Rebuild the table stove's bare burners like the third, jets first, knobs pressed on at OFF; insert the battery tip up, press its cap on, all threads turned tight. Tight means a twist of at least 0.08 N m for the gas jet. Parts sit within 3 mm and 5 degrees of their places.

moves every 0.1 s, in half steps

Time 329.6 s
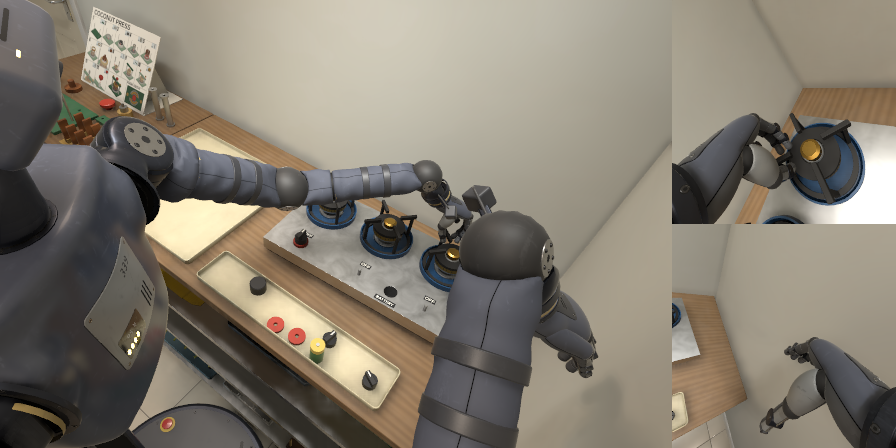C545 R562609313500600500600500506096t515488623i521606624m504606625r487607622l472604602e511600246 L586679427504600493403502475020t515470624i524436625m506436625r490460566l478461560e481640417

L500460500
L500466500e503486512
L500480500
hold
hold
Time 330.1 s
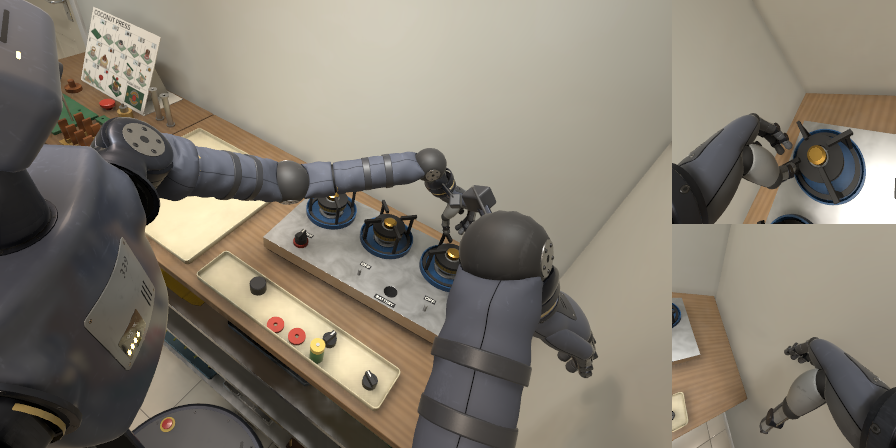C545 R562609313500600500600500506096t515488623i521606624m504606625r487607622l472604602e511601246 L586672427504600493403503475020t515470624i524436625m506436625r490460566l478461560e481638419

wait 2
Lt500501500i500498501
Lt500509502i499489503m500507495
Lt500523502i497475502m499518479
Lt500534500i494467499m500518464
Lt500531497i493472496m500510462
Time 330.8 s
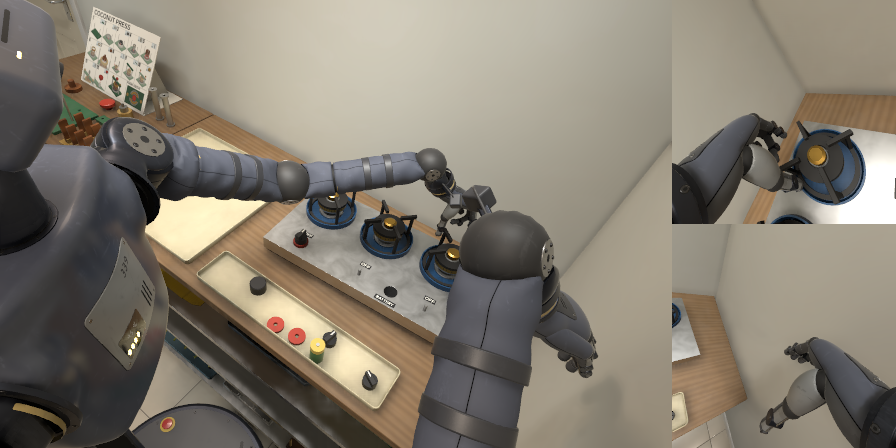C545 R562609313500600500600500506096t515488623i521606624m504606625r487607622l472604602e511601246 L586672427504600493403503475055t514499626i519404627m505456594r490460566l478461560e481638419

Lt501519496i496484496m501502474
Li497494498m501500488
Lm500501495
hold
Lt500501500m500500499
hold
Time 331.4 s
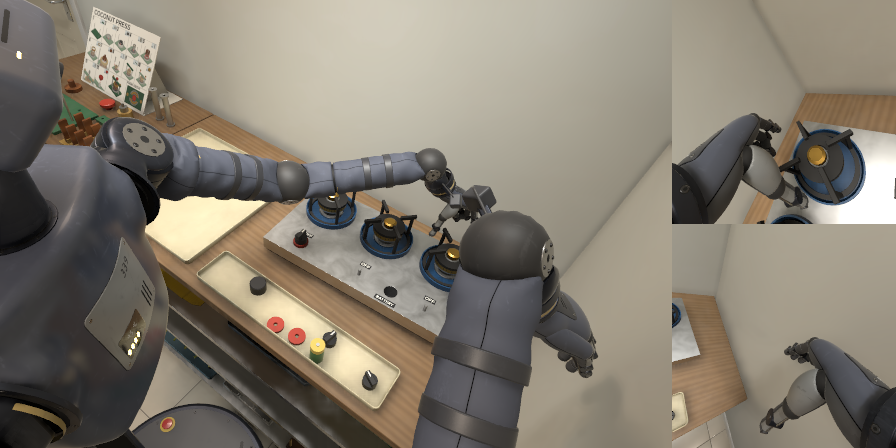C545 R562609313500600500600500506096t515488623i521606624m504606625r487607622l472604602e511601246 L586672427504600493403503475072t515512623i515394624m506457575r490460566l478461560e481638419

L498498499t500494502i500502501
L491486495500504500500t500483502i500510502
L480470490500510500500t500489501i500511502
L454468472502524501500t500490499i500511500
L425476453502538501500t500492499
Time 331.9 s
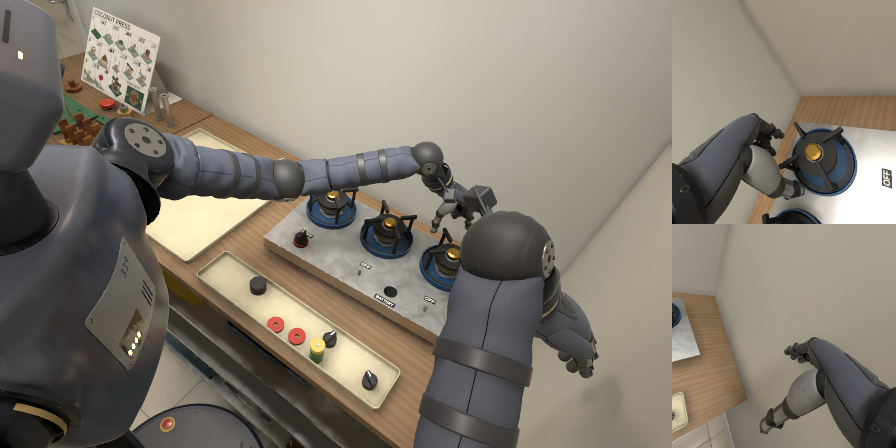C545 R563609312500600500600500506096t515488623i521606624m504606625r487607622l472604602e511601246 L581668424503600494401502485051t515498625i515408627m506456575r490460566l478461560e477639423

L408484442502542501500t500490500i500502498
L401488439502542501500i500507499
L399496438500540503500i500503500
L400500436500538503500t501482498i501518499m500500498r500500498l501500498
L402506437502538501500t500499500i500504500m500500499r500500501l501500500
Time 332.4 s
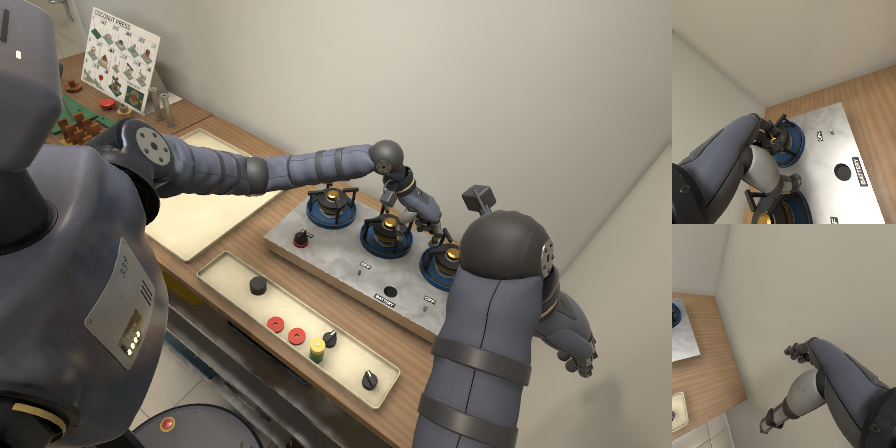C545 R562609313500600500600500506096t515488623i521606624m504606625r487607622l472604602e511601246 L554665407501600495403502522032t516484624i515419626m506456574r490460565l479461559e458646433

L401508439502538501500m500500501r500500501
L398512439500536503500m500500501
L401516439499536502500
L402524440500536500500
L404528441502534501500
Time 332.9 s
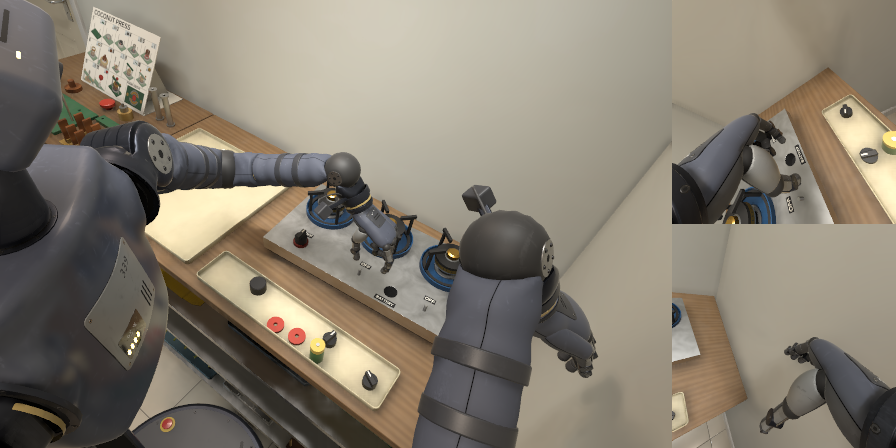C545 R562609313500600500600500506096t515488623i521606624m504606625r487607622l472604602e511601246 L530668392500600497414501551035t515487625i515419625m506456574r490460566l479461560e440647439

L403534443502532501500
L404540444500532500500
L409550448500532500500
L417560451500532500500
L426574458500528500500e450510489
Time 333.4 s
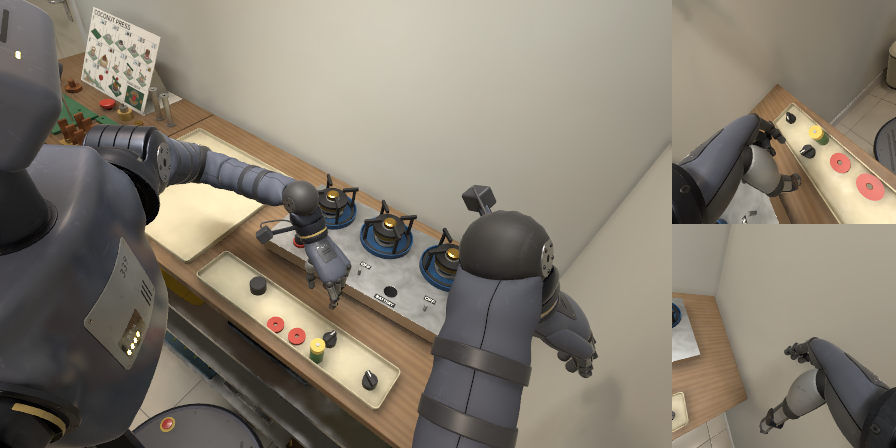C545 R562609313500600500600500506096t515488623i521606624m504606625r487607622l472604602e511601246 L501682376500600499436501577035t515487625i515419625m506456574r490460566l479461560e424646442

L437586464500526500500
L454588475500518500500
L474582485500508500500
L488566493
L495546496500502500500
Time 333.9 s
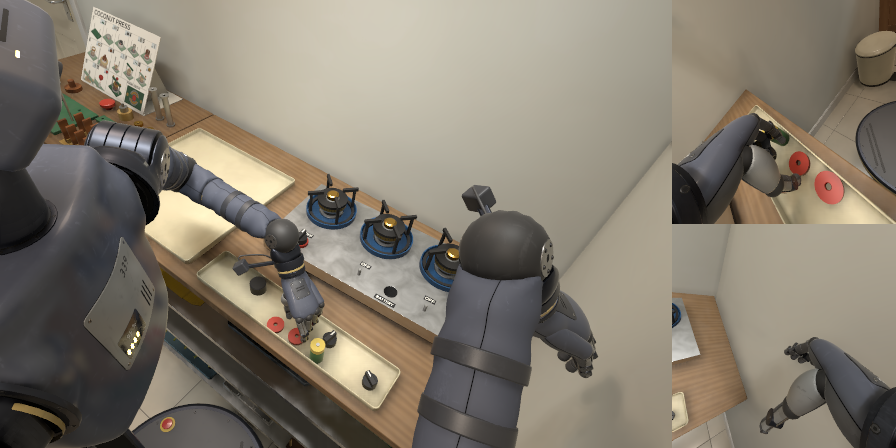C545 R562609313500600500600500506096t515488623i521606624m504606625r487607622l472604602e511600246 L490704370500600499447501585035t515487625i515419625m506456574r490460566l479461560e415651437

L498524499
hold
hold
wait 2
L502500501
hold
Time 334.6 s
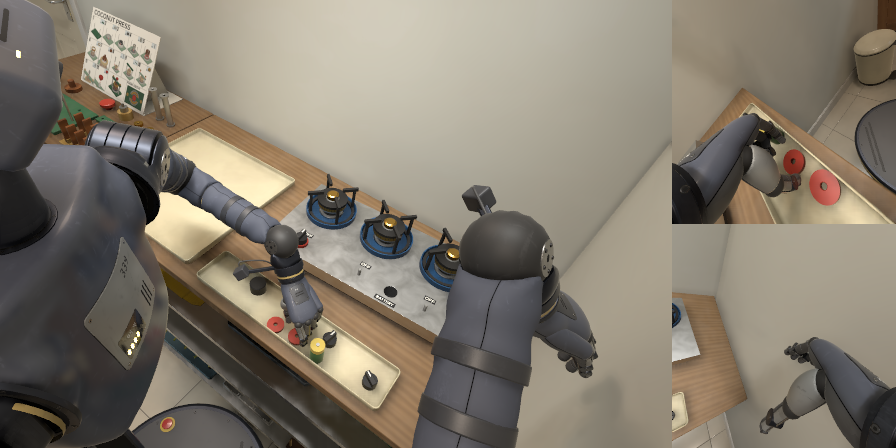C545 R562609313500600500600500506096t515488623i521606624m504606625r487607622l472604602e511600246 L490707370500600499448501585035t515487625i515419625m506456574r490460566l479461560e415652437

L502500501
hold
hold
L500512503503496500500
L502526504503494500500
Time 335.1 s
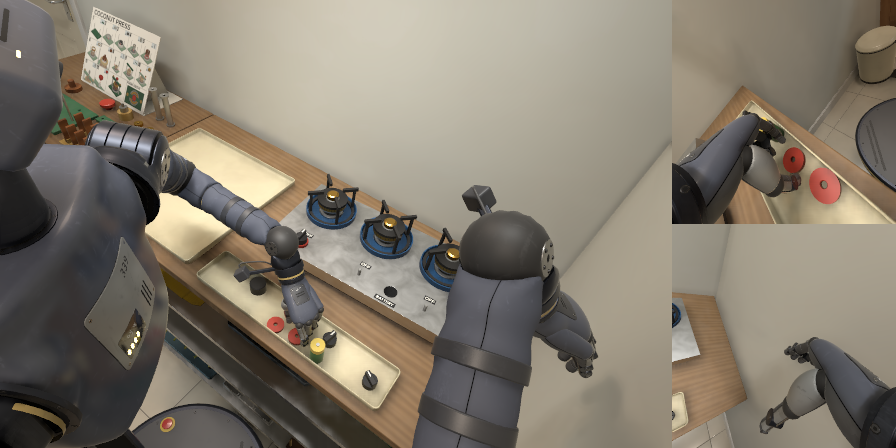C545 R562609313500600500600500506096t515488623i521606624m504606625r487607622l472604602e511600246 L491709371500600500446500584035t515487625i515419625m506456574r490460566l479461560e415652436

L500528503
L500522500
L500512500
hold
hold
Lt500493500i500505500
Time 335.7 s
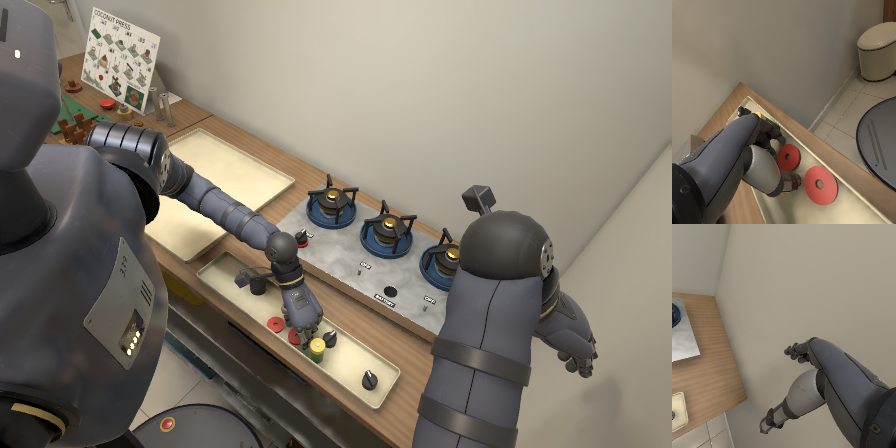C545 R562609312500600500600500506096t515488623i521606624m504606625r487607622l472604602e511600246 L491712371500600500446500584035t515487625i515419625m506456574r490460566l479461560e414653435

hold
hold
Lt500495500i500505500
Li500505500
Lt500496500i500505500
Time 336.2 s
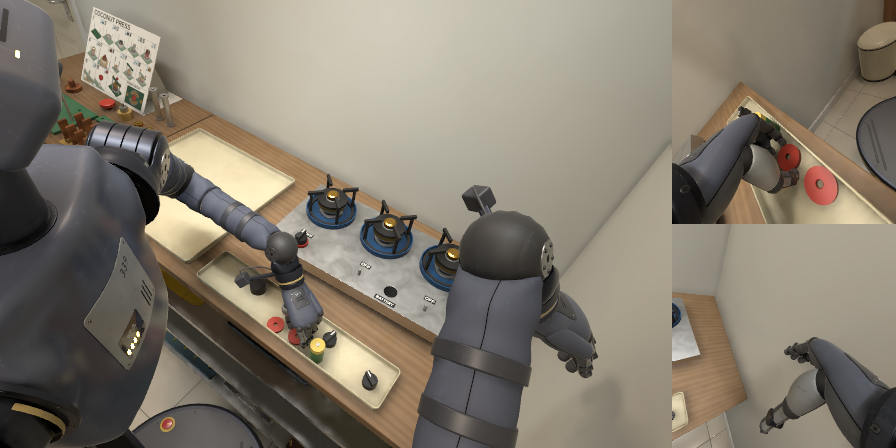C545 R562609312500600500600500506096t515488623i521606624m504606625r487607622l472604602e511600246 L491712371500600500446500584024t516480625i515425626m506456574r490460566l479461560e414653435

Lt500495500i500505500
Lt500498499i500502499
Lt500494499i501507499m500500498r500500498l500500499
Lt500492498i501510498m500500497r500500497l500500497
Li501509499m500500497r500500497
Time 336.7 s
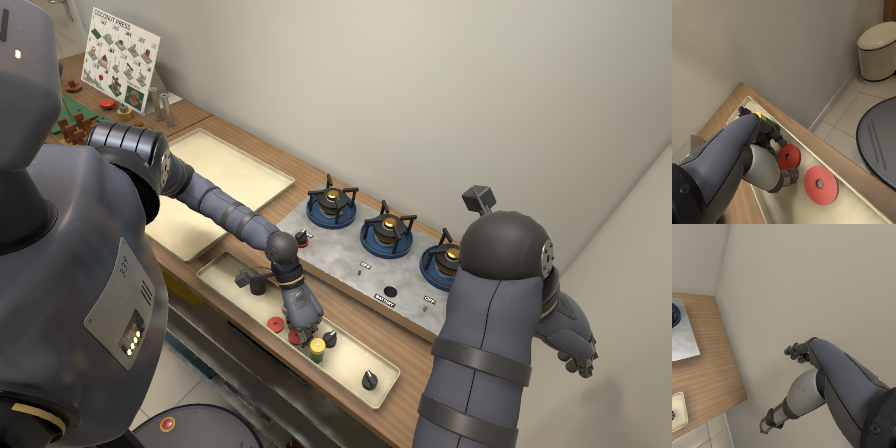C545 R562609312500600500600500506096t515488623i521606624m504606625r487607622l472604602e511600246 L491712371500600500446500584022t516478624i515427625m506456572r490460565l479461558e414653435

Lt500491499i501509499m500500497r500500497l501500497
Lm500500497r500500497
Lm500500497r500500497l500500498
hold
L500490500t500492498m500500497r500500497l500500498
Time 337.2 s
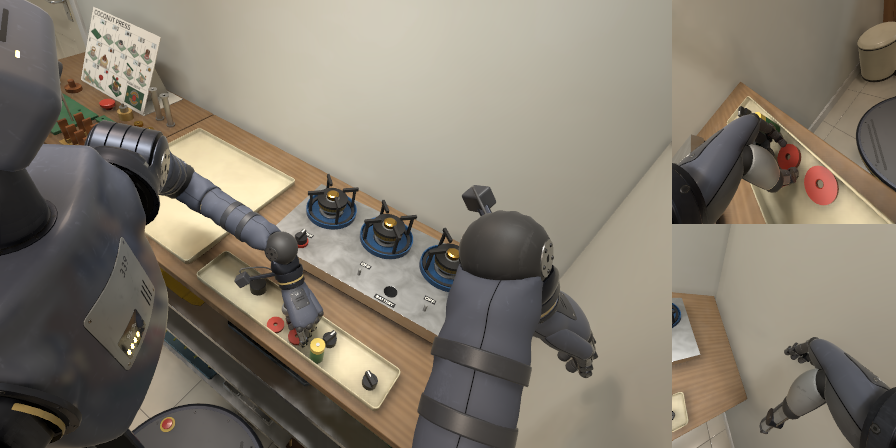C545 R562609312500600500600500506096t515488623i521606624m504606625r487607622l472604602e511600246 L491712371500600500446500584021t515478625i515427625m506456568r490460560l479460555e414653435

L500466500
L500436500m500500497r500499498l500499498e502486514
L500408500
L512396501500494500500m500499498r499499499l500499499
L535398507500482500500
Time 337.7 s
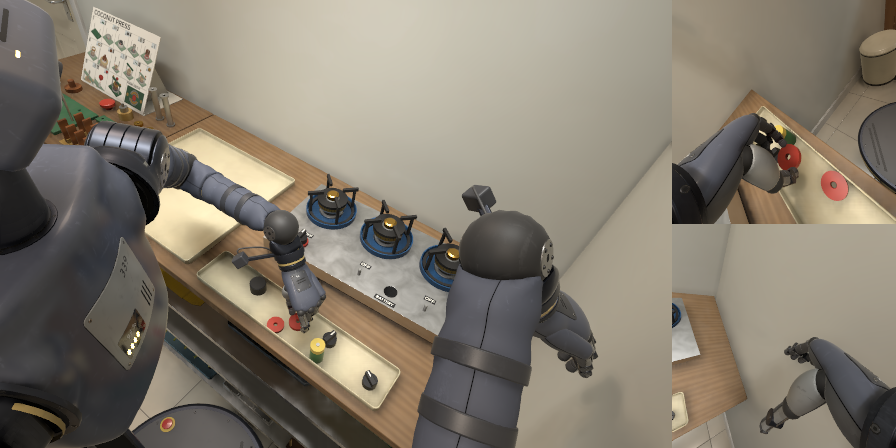C545 R562609313500600500600500506096t515488623i521606624m504606625r487607622l472604602e511600246 L492693371501600501444500583022t515478624i515427626m506456564r490459558l478459552e417649439

L563416510499470502500m500499498r500499499l500499499
L587438514499464502500
L602462518500460500500
L611480520500458500500r499499499
L613492521500458500500e578534451
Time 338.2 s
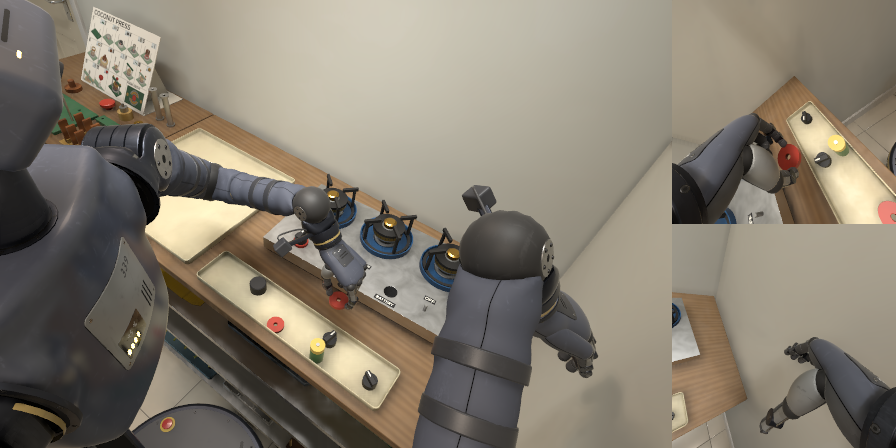C545 R562609313500600500600500506096t515488623i521606624m504606625r487607622l472604602e511600246 L516678375499600500419500559022t515478624i515427626m506455562r490458556l478458551e435654434

L613500521501458498500
L612510518501460498500
L612516518501460498500
L609524519501458498500
L608528520501458498500
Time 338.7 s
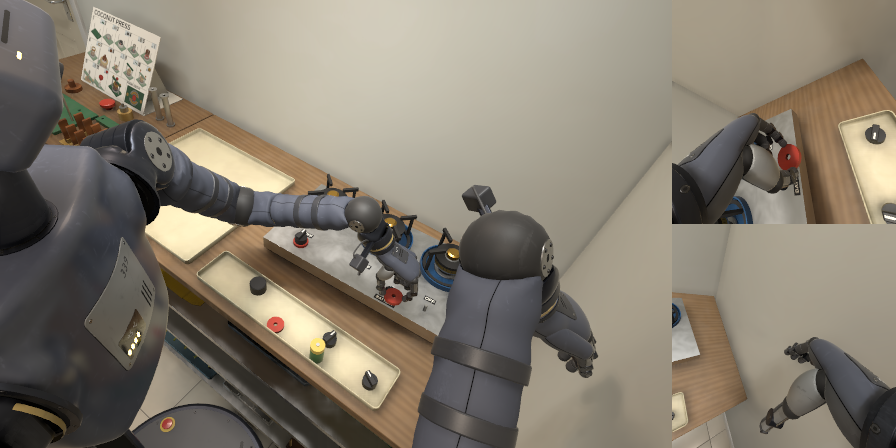C545 R562609313500600500600500506096t515488623i521606624m504606625r487607622l472604602e511601246 L547681381499600500403499523022t515478624i515427626m506455562r490458556l478458551e456659419

L599534518501460498500
L586536516501464498500
L560536511501474498500
L531536506501488498500
L510528503501496498500
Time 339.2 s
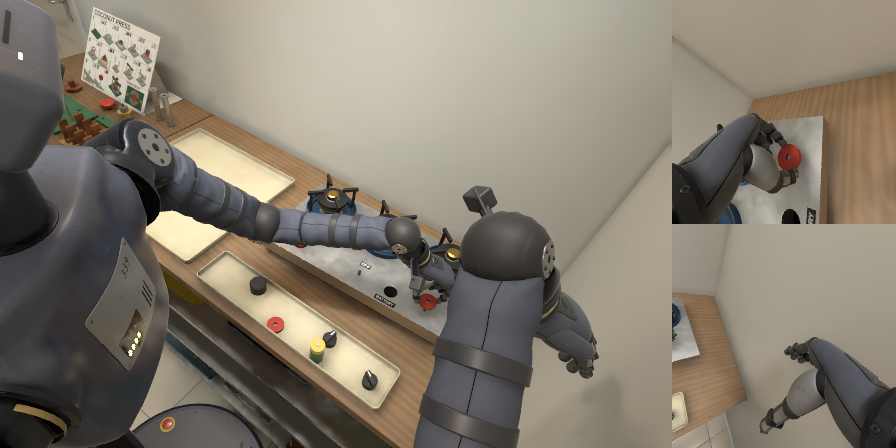C545 R563609312500600500600500506096t515488623i521606624m504606625r487607622l472604602e511601246 L567690384499600499400499496022t515478624i515427626m506455562r490458556l478458551e468659408

L500514503
L497504500
hold
hold
hold
hold
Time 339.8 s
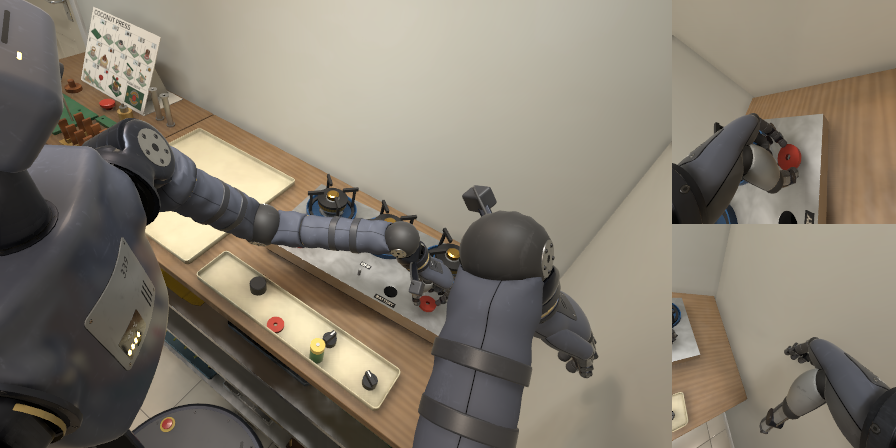C545 R562609312500600500600500506096t515488623i521606624m504606625r487607622l472604602e511601246 L567692384499600500400499496022t515478624i515427626m506455562r490458556l478458551e468659407

L500502503t501492498r500499500
L500506503
L500512503
L500520500
L500524500
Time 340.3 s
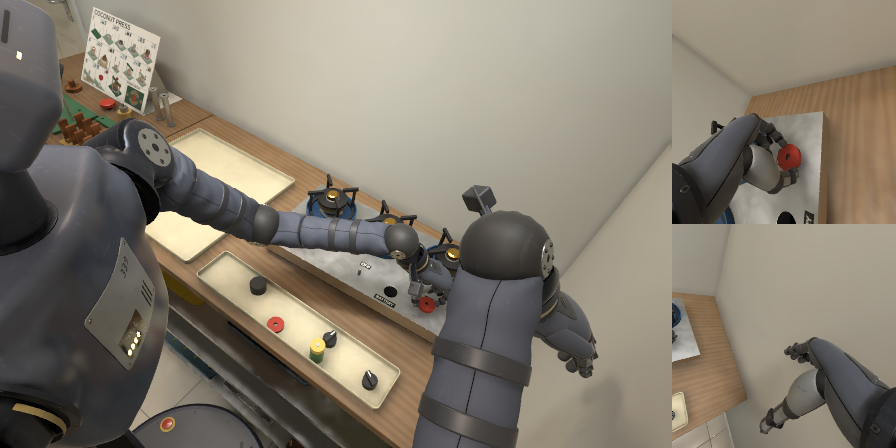C545 R562609313500600500600500506096t515488623i521606624m504606625r487607622l472604602e511601246 L567694385499600500400499496022t516478624i515427626m506455562r490457556l478458551e467660407

L500524500
L498516499
L498510499
hold
hold
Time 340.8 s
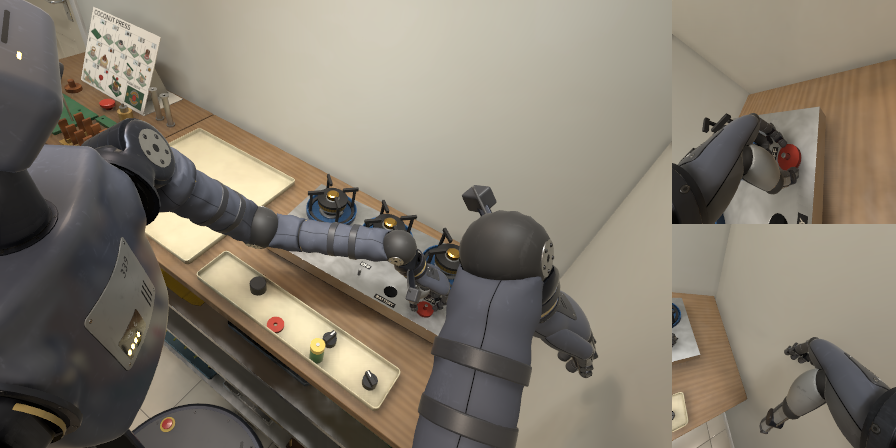C545 R562609312500600500600500506096t515488623i521606624m504606625r487607622l472604602e511601246 L567698385500600500400500496022t516478624i515427626m506455562r490457556l478458551e466661406

hold
Lt500496499i500504499
Lt500499500i500500501
Lt500501500i500498500
Lt500503500i500497500
Lt500504500i500496499
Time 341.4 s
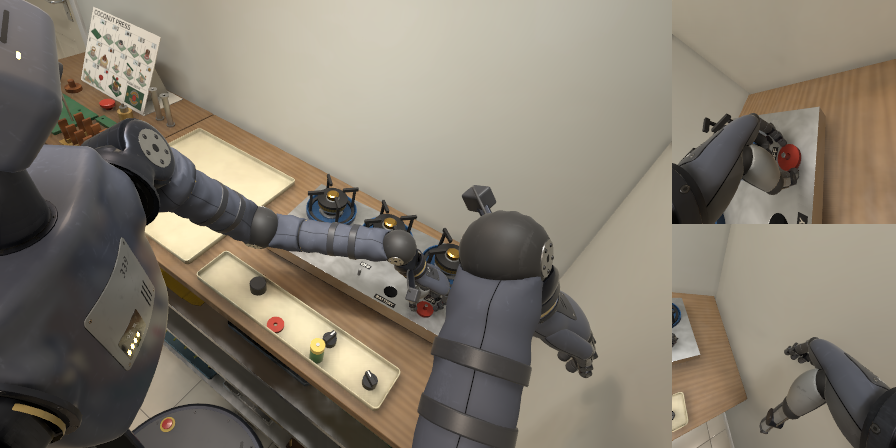C545 R562609312500600500600500506096t515488623i521606624m504606625r487607622l472604602e511601246 L567698385500600500400500496025t516480624i515425626m506455562r490457556l478458551e466661406

Lt500506500i500494500m500501503r500501502l500501501
Lt500505500i500495500m500501506r500500504l500500503
Lm500500507r500501504l500501503
Lm500500506l501503504
Lm500500505r500503504l501502504
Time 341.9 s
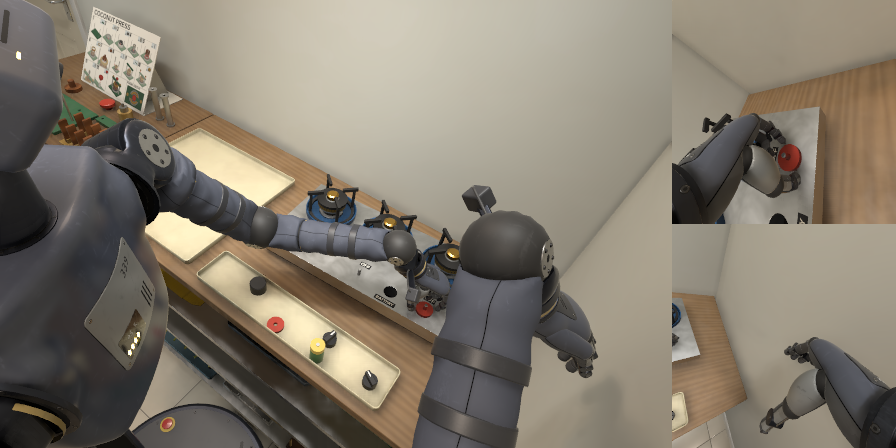C545 R562609312500600500600500506096t515488623i521606624m504606625r487607622l472604602e511601246 L567698385500600500400500496034t516486624i515419625m506456570r490458560l478460555e466661406

Li500501500m500501504r500502504l501501503
hold
Lr500500502l500500502
Lm500500501r500500502
hold
L500486500t500502501i500499500
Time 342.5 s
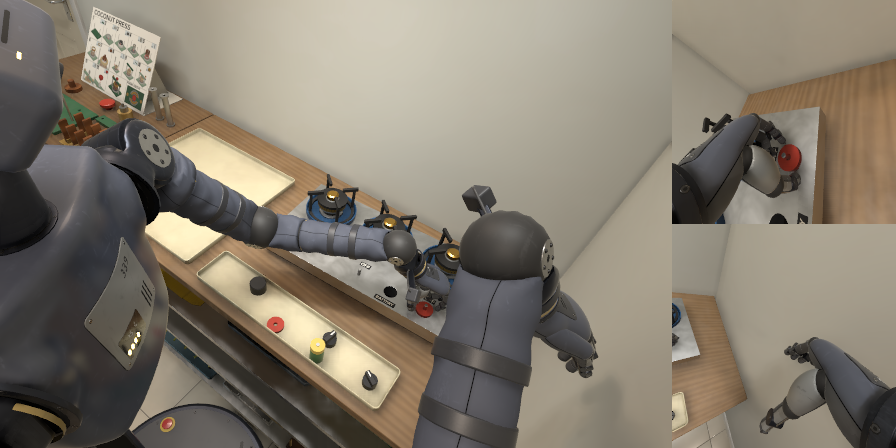C545 R562609313500600500600500506096t515488623i521606624m504606625r487607622l472604602e511601246 L567698385499600500400499496033t516486624i515420625m506457574r490460566l478461559e466661406

L500464500
L481444498498506499500
L448434495498518499500
L415444495500528500500
L394464494502532501500
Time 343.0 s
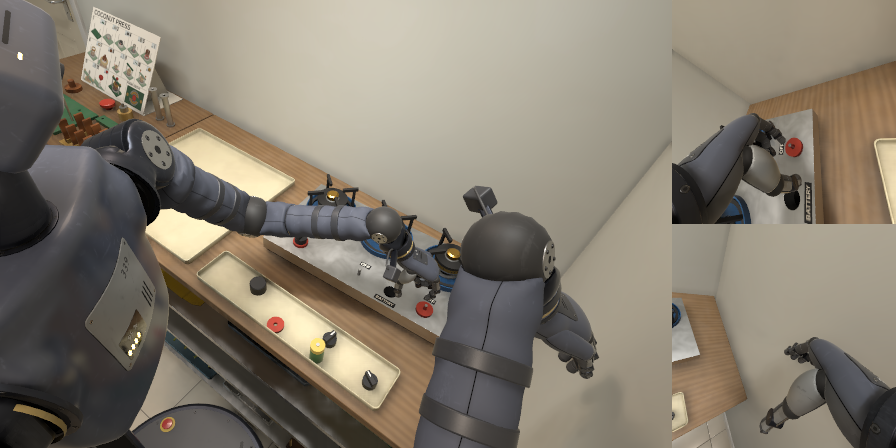C545 R562609312500600500600500506096t515488623i521606624m504606625r487607622l472604602e511601246 L554684384501600500401501511035t516488625i515419625m506457574r490460566l478461559e461660414

L385484492500532500500
L383494491499532502500
L381502491499530502500
L382508490499530502500
L382512490500530503500
